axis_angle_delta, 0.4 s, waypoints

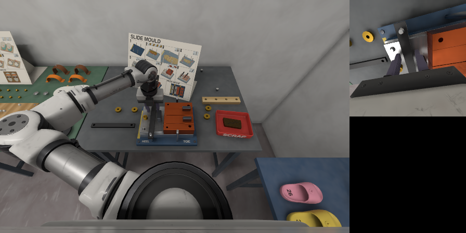R 673 107 70, 0 1 -100, 0 -100 -1, 37. Base. Head 0 54. Camera 243 0 610, 58 0 -81, 0 -100 0

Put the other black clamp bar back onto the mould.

position: -0.3 1.6 4.5; rotation: 0.00 -0.02 1.00 6.3
base: 0.0 0.0 0.0
head: -0.1 0.0
